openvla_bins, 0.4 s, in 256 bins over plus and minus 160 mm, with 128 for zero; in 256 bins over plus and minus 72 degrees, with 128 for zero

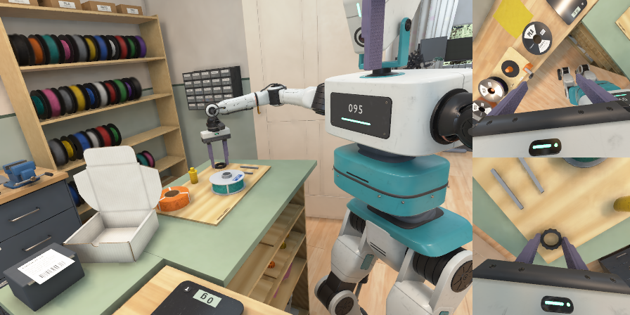R -77 29 1281, 12 94 33, -94 22 -27, 57. L 219 -119 323, 12 94 33, -34 -28 90, 128. Base. Camera 1330, -12 -94 -33

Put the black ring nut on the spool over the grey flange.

125 101 117 128 128 128 95 128 128 128 128 128 128 255 128 128 128
